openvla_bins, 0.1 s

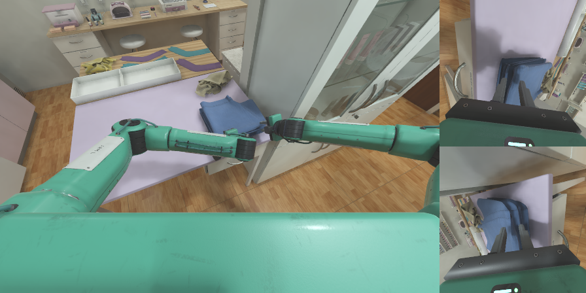R 216 -100 774, -29 -17 94, 27 93 26, 28. L 28 -33 728, -28 -19 94, -26 -93 -27, 28. Base. Head 0 56. Camera 1490, 0 -55 -83

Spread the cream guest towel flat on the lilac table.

126 126 119 123 130 127 71 124 127 119 123 129 127 71 128 128 128 128 128
